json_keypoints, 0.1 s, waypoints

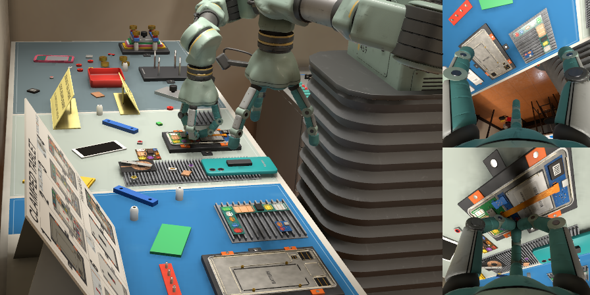R 439 -185 27, 0 0 -100, -52 86 0, 4, tips 0 -10 133, 9 5 133, -8 5 133. L 409 262 221, 0 0 -100, 0 -100 0, 142, tips 0 82 147, 71 -41 147, -71 -41 147. Base. Camera 786 1410 696, -23 -89 -39, -97 22 6
{"right": {"points": [438.9, -185.3, 146.6, 444.8, -195.6, 26.6, 432.5, -175.1, 26.6], "thumb": [0.0, -10.0, 132.7], "index": [9.4, 5.1, 132.9], "middle": [-8.1, 4.7, 133.0]}, "left": {"points": [409.3, 262.0, 341.0, 409.1, 181.0, 221.0, 409.1, 343.1, 221.1], "thumb": [0.0, 82.0, 146.6], "index": [71.1, -41.1, 146.5], "middle": [-71.1, -41.1, 146.5]}, "base": [0.0, 0.0, 0.000]}

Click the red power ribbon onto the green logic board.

{"right": {"points": [439.0, -184.7, 142.1, 443.7, -193.7, 22.1, 433.6, -176.4, 22.1], "thumb": [0.0, -5.3, 129.7], "index": [2.4, 2.6, 128.0], "middle": [-3.0, 0.7, 129.0]}, "left": {"points": [409.2, 261.7, 341.1, 409.1, 180.8, 221.0, 409.0, 342.9, 221.2]}, "base": [-0.5, 0.1, 0.000]}
